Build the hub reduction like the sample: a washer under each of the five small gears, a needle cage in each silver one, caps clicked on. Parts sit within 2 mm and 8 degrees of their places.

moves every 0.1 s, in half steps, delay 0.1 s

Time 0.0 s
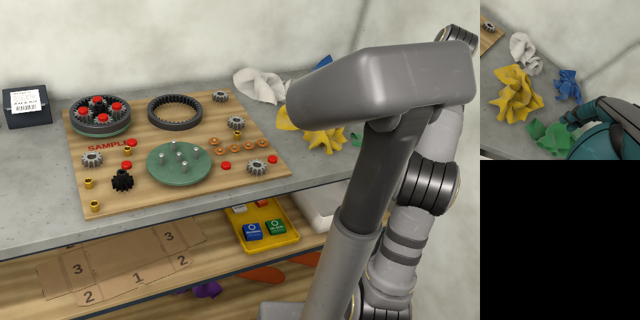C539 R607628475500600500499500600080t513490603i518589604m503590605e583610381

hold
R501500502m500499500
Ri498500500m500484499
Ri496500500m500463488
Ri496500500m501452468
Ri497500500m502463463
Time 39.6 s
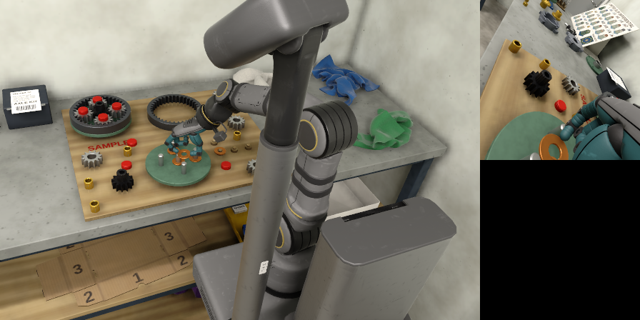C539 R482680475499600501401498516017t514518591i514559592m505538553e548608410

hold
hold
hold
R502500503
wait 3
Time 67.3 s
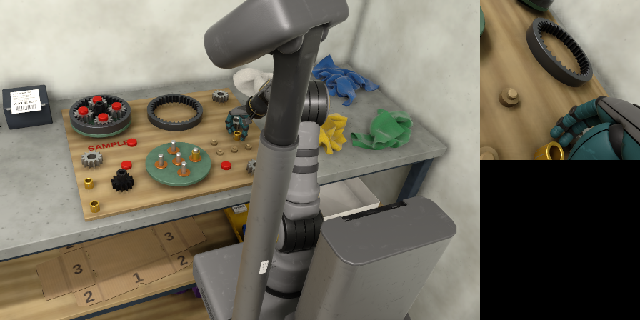C539 R518696523501600500435500576036t513515605i520563605m505564605e542612436

Rt500506500i500496500m500496500
Rm500496500
Rt500505500i500496500m500496500
Rt500504500i500496500m500496500
Rt500504500i500496500m500496500
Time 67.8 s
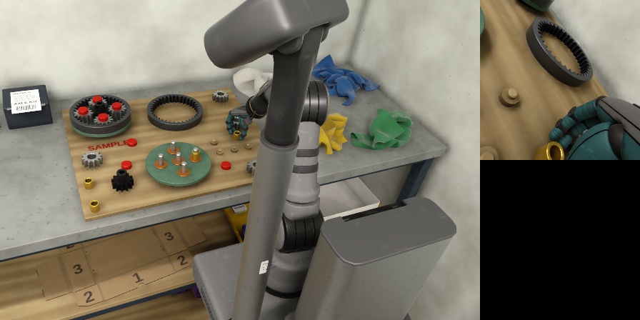C539 R518696523501600500435500576026t513521605i520559605m505560605e542612436

Rt500504500i500496500m500496500
Rt500504500i500496500m500496500
Rt500505500i500496500m500496500
Rt500499500i500501500m500496500
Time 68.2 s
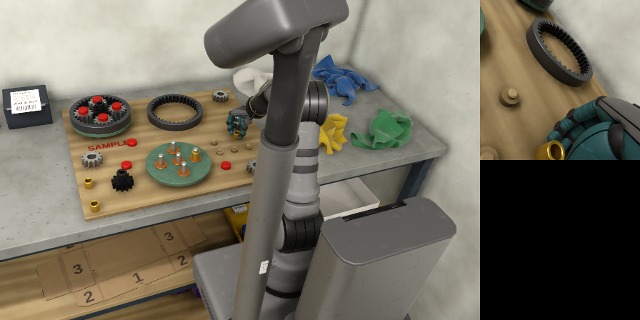C539 R518696523501600500435500576018t513524605i520555605m505555605e542612436

Rt500504499i500499500m500499500
Rt501510497i499496499m500497499
Rt501515495i499494498m500496497
Rt501511497i499496499m500496498
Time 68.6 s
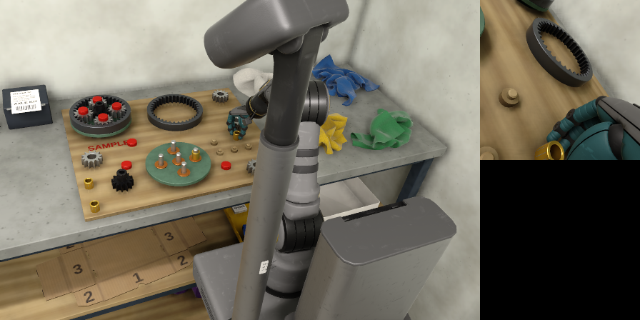C539 R518696523501600500435500576016t513526605i520554605m505554605e542612436

Rt501511497i499494499m500495498
hold
Rm500494498
hold
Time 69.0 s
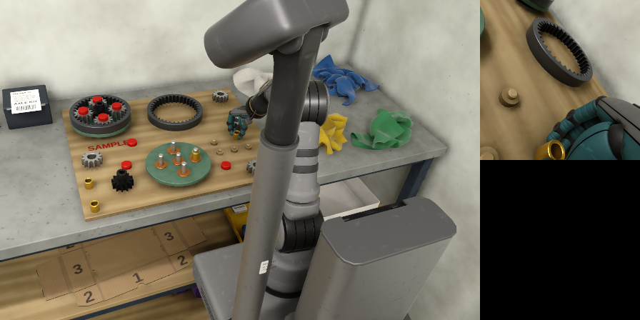C539 R518696523501600500435500576015t513526604i520554606m505554605e542612436

Rt501512497i499494498
hold
R500496500i499493498
R500480500t501513496m500494498
R496458498
